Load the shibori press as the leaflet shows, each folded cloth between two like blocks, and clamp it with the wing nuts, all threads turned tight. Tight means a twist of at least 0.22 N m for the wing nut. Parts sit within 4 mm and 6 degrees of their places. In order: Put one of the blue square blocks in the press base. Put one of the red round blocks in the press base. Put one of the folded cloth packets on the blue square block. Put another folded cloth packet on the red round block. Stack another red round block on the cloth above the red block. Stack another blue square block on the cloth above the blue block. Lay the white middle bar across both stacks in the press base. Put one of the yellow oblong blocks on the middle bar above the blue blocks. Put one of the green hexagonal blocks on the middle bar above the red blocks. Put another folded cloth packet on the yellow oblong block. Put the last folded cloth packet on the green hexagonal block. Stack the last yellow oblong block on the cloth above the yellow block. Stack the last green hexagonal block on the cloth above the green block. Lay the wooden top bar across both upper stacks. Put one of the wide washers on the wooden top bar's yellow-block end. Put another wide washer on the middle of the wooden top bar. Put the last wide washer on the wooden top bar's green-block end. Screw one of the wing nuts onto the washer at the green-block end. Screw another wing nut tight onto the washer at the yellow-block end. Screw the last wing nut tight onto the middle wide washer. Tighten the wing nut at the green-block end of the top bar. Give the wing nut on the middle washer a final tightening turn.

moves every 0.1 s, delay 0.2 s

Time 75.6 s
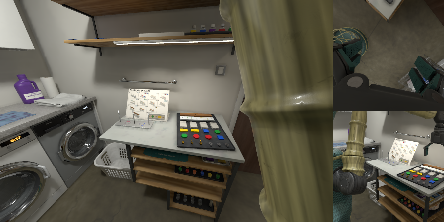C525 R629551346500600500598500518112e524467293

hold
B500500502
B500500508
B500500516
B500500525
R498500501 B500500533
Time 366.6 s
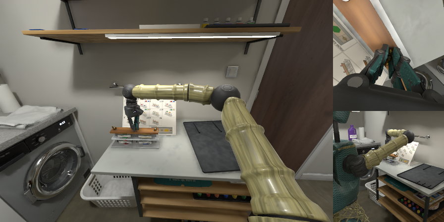C525 R449600404499600499423499436012e563538365

R501500500500544500500
R501500500500552499500e498484494
R500500500500554499500
R500500500499554499500e496484493
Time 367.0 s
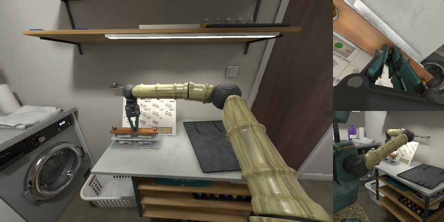C525 R449600404499600500402499481012e563534364

R500500500499554499500
R501500500500554499500e495483492
R501500500500553499500
R500500500499553499500e493482491
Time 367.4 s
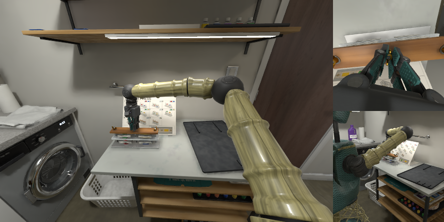C525 R449600404499600500418499558012e561527360

R500500500500555499500
R500500500500556499500e490480489
R500500500499556499500
R500500500499555499500e488480488
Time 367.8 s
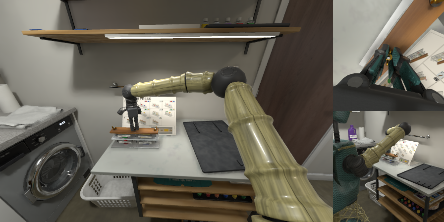C525 R449600404499600501486499599012e558518356

R500500500500556499500
R500500500500555499500e485480487
R500501500499555499500
R500501500499556499500e482480485
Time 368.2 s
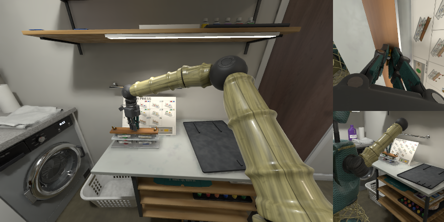C525 R449600404500600501563499577012e552510351

R500501500499556499500
R500501500500556499500e480480483
R500501500500555499500
R500501500499555499500e476482481
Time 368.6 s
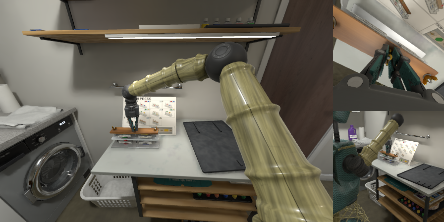C525 R449600404500600500600500505012e545501344

R500501500499556499500
R500501500499555499500e474484480
R500501500500555498500e473486480
R500502500500555498500
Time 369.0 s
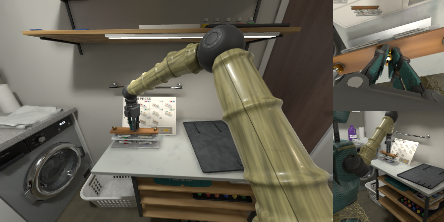C525 R449600404499600499571500430012e534493335

R500502500499556499500
R500502500499555499500e469490478
R500502500500555498500
R500502500500555498500e466494477
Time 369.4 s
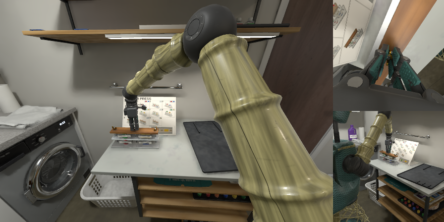C525 R449600404499600499496499400012e522488326

R500502500500555499500
R500502500500541499500
R500502500500518499500
hold
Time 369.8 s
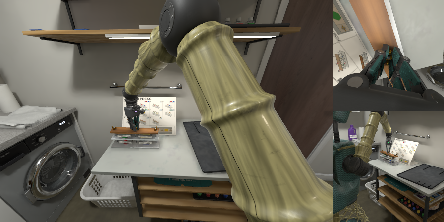C525 R449599404499600499429499429012e509486316

hold
hold
hold
R500500500500500500500
hold
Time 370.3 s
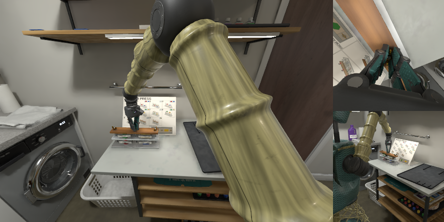C525 R449599404499600500426499432012e508486316

hold
hold
R500501500500497500534
R500502500500491500500
R500501500500472500500
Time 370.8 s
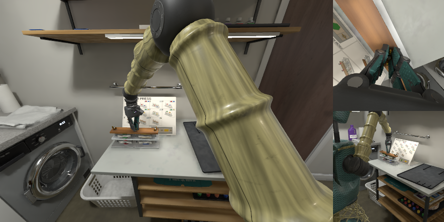C525 R449599404499600500426499432013e508486316

R500500500500452500500e528504521
R500500500500443500500
R500500500500441500500e535508525
R499499499500441500500
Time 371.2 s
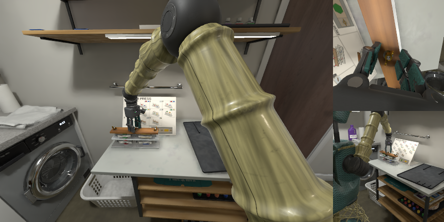C525 R449600404500600499468499405046e518487323

R500499500500442501500e533512524
R500500500500442501500
R500500500500442501500e531516523
R500499499500441501500
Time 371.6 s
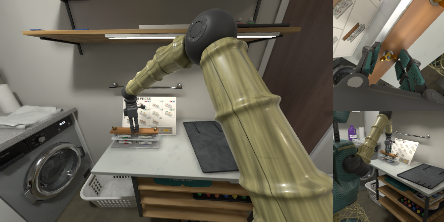C525 R449600404501600499553499415046e532492333

R501500500500441500500e527519522
R500500500501442500500
R499500500500442501500e523522520
R500499499500442500500
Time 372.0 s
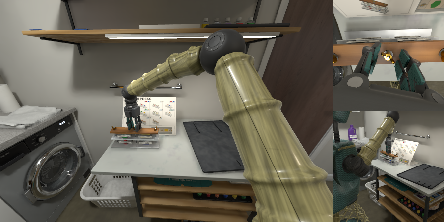C525 R449600404501600500599499488046e543500343

R500500500500442500500e520522518
R499500499500443501500
R500500500500444501500e517522515
R500500500501444500500
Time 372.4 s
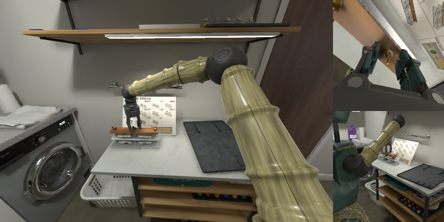C525 R449600404501600501573499568046e552509351

R500500500501444500500e513522513
R499499500500445500500
R500500500500447500500e511521512
R500500500500447501500
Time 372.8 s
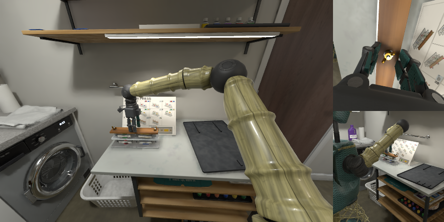C525 R449599404500600501498499600046e557518356

R500500499500447501500e509520510
R500500500500447500500
R500500500501447500500e506518508
R499500499501446501500
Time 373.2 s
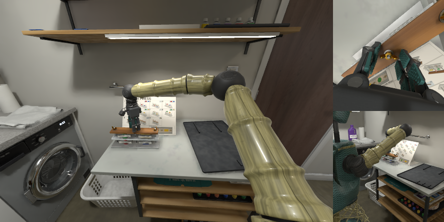C525 R449599404499600500427499569046e561526360

R500500499500447500500e504518508
R500499500500447500500
R500500500500447500500e503517507
R500500500501448500461
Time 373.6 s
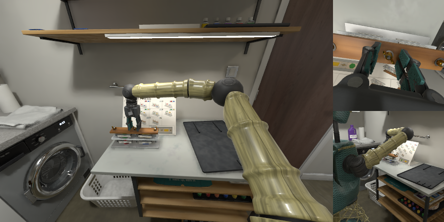C525 R449599404499600500400499495046e563534363

R500501500500461500500
R499500500500478500500e501507502
R500500499500491500500
hold
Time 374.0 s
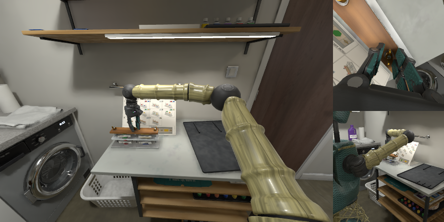C525 R449600404500600499424499436013e563538365

hold
R500500500500522500500
R500500500500545500500e499488496
R500500500500553500500
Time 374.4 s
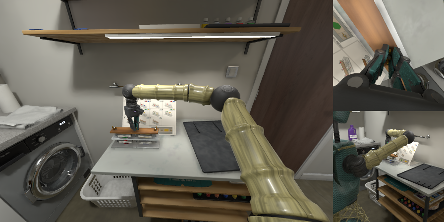C525 R449599404499600499424499435012e563537365

R500500500499554499500e497485494
R500500500499554499500
R500500500500554499500e496484493
R500500500500553499500
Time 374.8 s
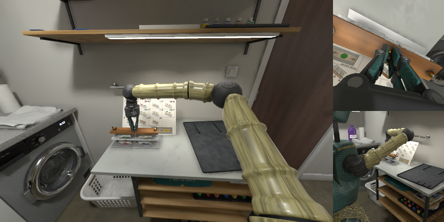C525 R449600404499600500400499507012e562531362

R500500500499553499500e494483492
R500500500499553499500
R500500500500553499500e492481490
R500500500500554499500
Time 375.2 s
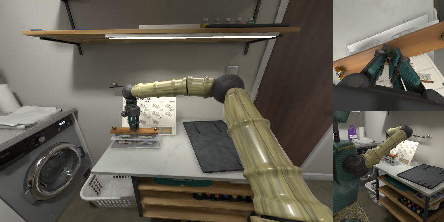C525 R449600404499600500435499576012e560524359

R500501500500554499500e490480489
R500501500499555499500
R500501500499556499500e487480488
R500501500499556499500
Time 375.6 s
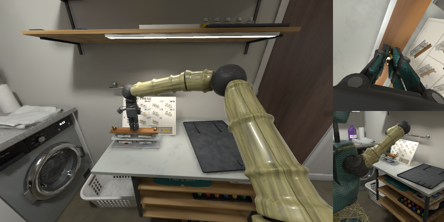C525 R449600404499600501510499600012e556515354

R500501500500556499500e485480486
R500501500500555499500
R500501500499555499500e482480484
R500501500499556499500
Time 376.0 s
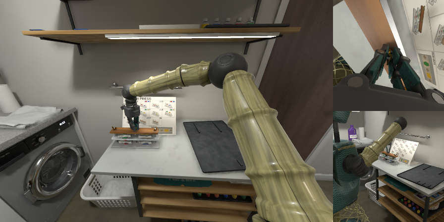C525 R449600404500600501580499559012e550506348

R500501500500556499500e479480482
R500501500500555499500
R500501500499555499500e476482481
R500502500499556499500e474484480
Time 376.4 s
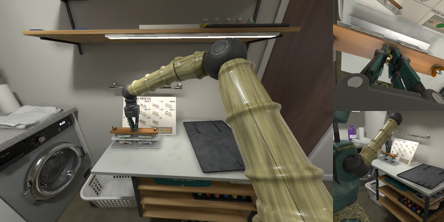C525 R449600404500600500598500480012e541498341

R500502500500556498500e472485479
R500502500500555498500
R500502500499555499500e470487478
R500502500499556499500
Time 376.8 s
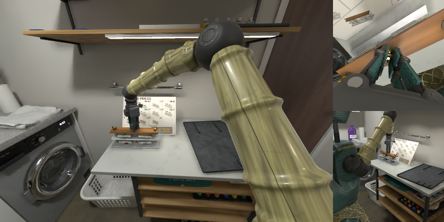C525 R449599404500600499552500414012e530491332

R500502500499556498500e467491478
R500502500500555498500
R500503500500555499500e465495477
R500502500500543499500
